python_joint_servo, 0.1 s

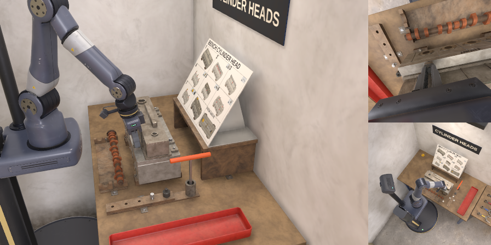R joints 34 25 109 7 41 138, 378 -192 125, 13 1 -99, -6 100 0, 11. Torso joints 545. Base. Camera 261 -1239 793, 24 84 -49, 96 -28 -1
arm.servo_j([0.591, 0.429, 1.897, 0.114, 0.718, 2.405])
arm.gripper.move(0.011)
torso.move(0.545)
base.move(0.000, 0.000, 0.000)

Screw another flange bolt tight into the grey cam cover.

arm.servo_j([0.588, 0.428, 1.898, 0.106, 0.710, 2.571])
arm.gripper.move(0.000)
